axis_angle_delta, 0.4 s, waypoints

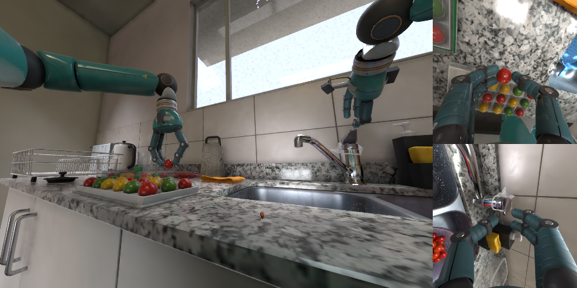R 698 -111 364, 87 0 -49, 49 -1 87, 21, tips 0 -20 145, 12 19 147, -12 17 146. L 464 361 243, 5 -9 -99, 27 -96 10, 21, tips 0 19 145, 12 -18 146, -12 -19 147. Base. Head 29 -9. Camera 165 41 227, 86 48 15, 49 -87 0

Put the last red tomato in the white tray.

right position: -6.2 0.0 3.6; rotation: -0.21 0.71 -0.67 0.1; gripper: 2.1; thumb: 0.0 0.0 0.0; index: 0.0 -0.1 -0.1; middle: 0.0 0.2 0.0
left position: -4.7 7.5 -0.9; rotation: 0.36 0.25 0.90 11.6; gripper: 0.6; thumb: 0.0 -0.5 -0.1; index: 0.0 0.3 -0.1; middle: 0.0 0.6 -0.1
base: 0.0 0.0 0.0
